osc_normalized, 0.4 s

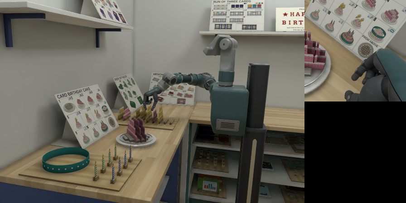R 478 -154 144, 2 28 -96, 97 22 9, 11, tips 15 28 124, 15 65 126, 7 44 74, -10 40 66, -21 39 59. Base. Camera 84 1333 504, 24 -95 -20, -97 -25 2

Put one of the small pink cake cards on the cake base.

[0.026, -0.589, -0.046, 0.233, 0.064, -0.207, 0.77, 0.000, 0.000, 0.000, 0.000, 0.000, 0.000, 0.000, 0.000, 0.000, 0.000, 0.000, 0.000, 0.000, 0.000, 0.000, 0.000, 0.000, 0.000]
